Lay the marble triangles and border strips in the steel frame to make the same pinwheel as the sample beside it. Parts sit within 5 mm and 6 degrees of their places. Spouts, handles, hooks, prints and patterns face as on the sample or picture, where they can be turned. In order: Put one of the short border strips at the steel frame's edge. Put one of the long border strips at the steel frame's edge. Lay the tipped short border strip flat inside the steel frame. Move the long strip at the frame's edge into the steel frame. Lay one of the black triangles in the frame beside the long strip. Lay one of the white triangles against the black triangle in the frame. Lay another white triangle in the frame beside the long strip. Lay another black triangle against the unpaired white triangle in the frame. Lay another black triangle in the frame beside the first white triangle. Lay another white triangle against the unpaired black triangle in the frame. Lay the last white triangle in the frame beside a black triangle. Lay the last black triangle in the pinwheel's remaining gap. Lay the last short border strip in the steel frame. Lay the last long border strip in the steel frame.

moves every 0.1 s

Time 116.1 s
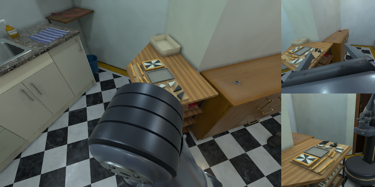C549 R531624312569508572572485432110e498536267

R501500500
B500502498
B500509494
B501518489
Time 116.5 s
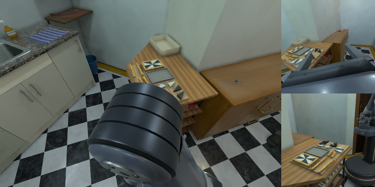C549 R531624312569508572572485432110e498536267

B501526483
B502534478
B502542473
B503549468
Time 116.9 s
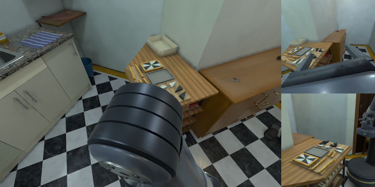C549 R531624312569508572572485432110e500536266

B504555464
B504559461
B504564458
B505567455
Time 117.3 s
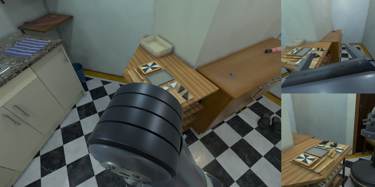C549 R531624312569508572572485432110e498536267

B505569455
B505570454
B505570454
B505569454
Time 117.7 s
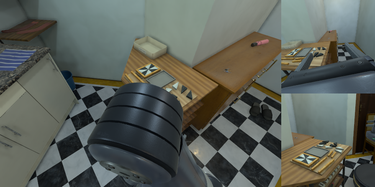C549 R531624312569508572572485432110e502536266

B505566457
B505562459
B504558462
B503553465
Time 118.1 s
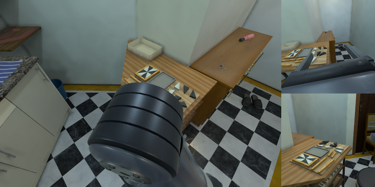C549 R531624312569508572572485432110e501536266

B503546470
B502539474
B502530480
B501523485
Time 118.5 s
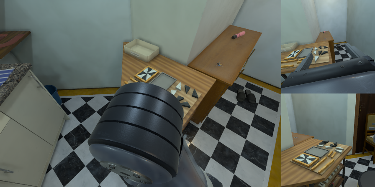C549 R531624312569508572572485432110e500536267

B501514490
B500506496
B501505496
B504512492
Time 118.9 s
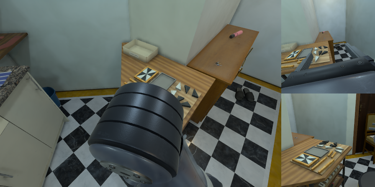C549 R531624312569508572572485432110e498536267

B507522485
B510532479
B513540473
B516546468
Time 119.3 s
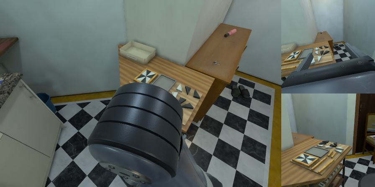C549 R531624312569508572572485432110e500536266

B519552464
B520557460
B522561457
B522563456
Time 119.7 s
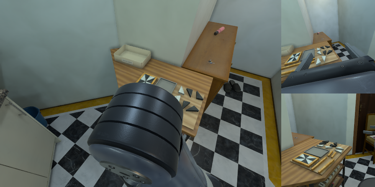C549 R531624312569508572572485432110e501536265

B523565455
B523565455
B523564456
B522561457
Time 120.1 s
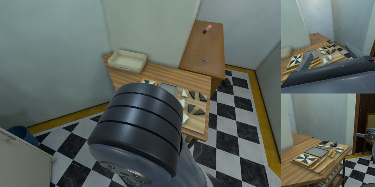C549 R531624312569508572572485432110e501536265

B520557460
B518552464
B516546468
B514539473
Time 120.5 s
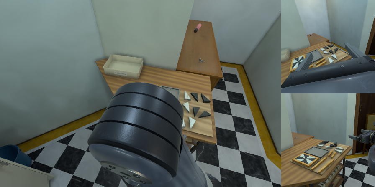C549 R531624312569508572572485432110e500536266

B511531478
B507522484
B504513491
hold
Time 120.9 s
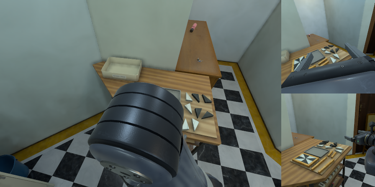C549 R531624312569508572572485432110e499536267

hold
hold
hold
R502500501498503502486
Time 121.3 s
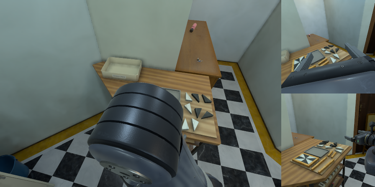C549 R531624312569508571572485432110e498536267

R504500503497506505472
R506503506496510508500
R507507509494512509469
R509512513494512510500
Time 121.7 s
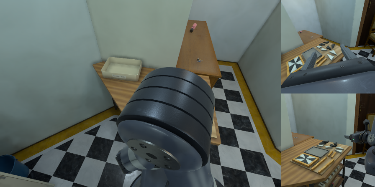C549 R533626315577519561564487424081e506533270

R511516517495512511473
R511519519495513511500
R511520519495513511477
R510520520496512511500
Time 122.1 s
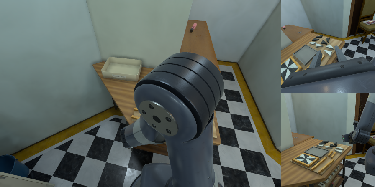C549 R538635324583538541548490413041e511533279

R510521520497512511480
R510522520498512511500
R510524520498513512500
R509524520498513512500
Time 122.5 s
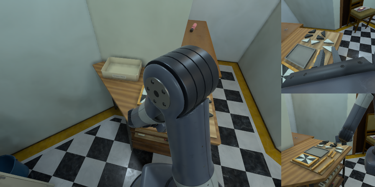C549 R542645333581554523532493405026e514536289

R509525520499512512500
R509526520499512512500
R508526520500512511500
R507526520501512511500
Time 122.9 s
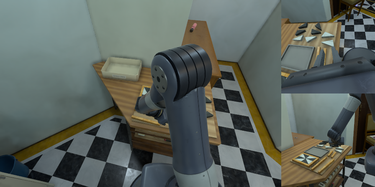C549 R546656342574567508514496401026e518541301

R507525519501512512500
R506523516501513512500
R504520512502513512500
R502515507503511510500
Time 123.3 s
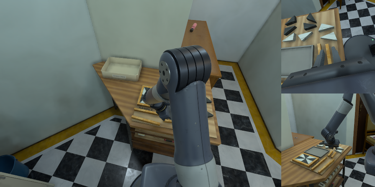C549 R548666349562579497495499400026e523546310

R501511503502509508500
R500506501501505505500
hold
hold
hold
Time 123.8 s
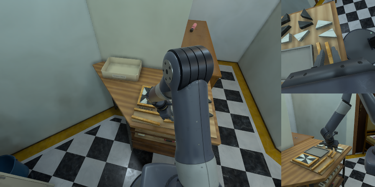C549 R548668350557582494489500401026e526547312

hold
hold
R501499498
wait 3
R502504501
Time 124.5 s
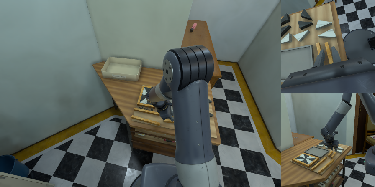C549 R548668349557582494489500401026e526546312

R503510502501499500500
R503513502
R502513502
R502513501
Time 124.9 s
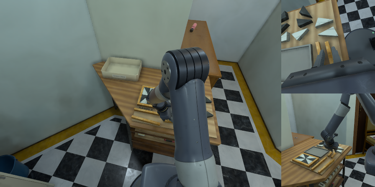C549 R549673350557582495490501400026e525550315

R501513500
R501511499
R500508500500500500500
R500505499
